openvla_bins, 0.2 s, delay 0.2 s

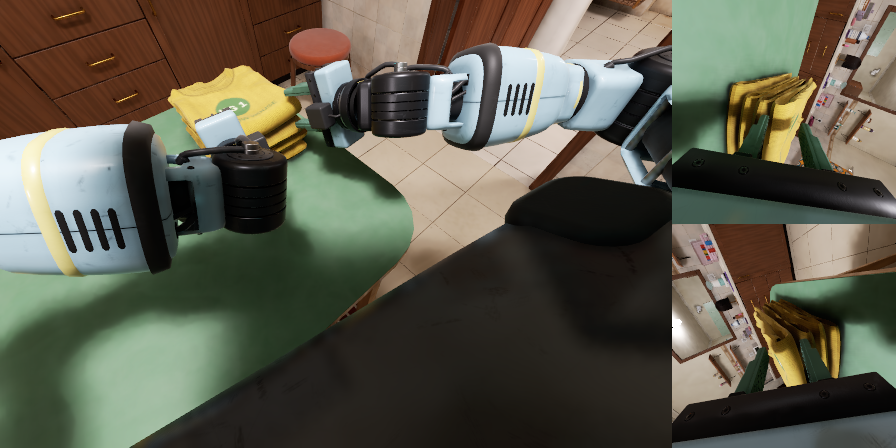R -66 -203 484, -70 -26 67, 27 77 58, 44. L -173 -131 439, -43 -46 78, -27 -76 -60, 43. Base. Head -30 58. Camera 397, 0 -53 -85

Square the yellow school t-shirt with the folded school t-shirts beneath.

125 126 130 127 128 127 84 126 125 131 128 128 128 85 128 128 128 128 128
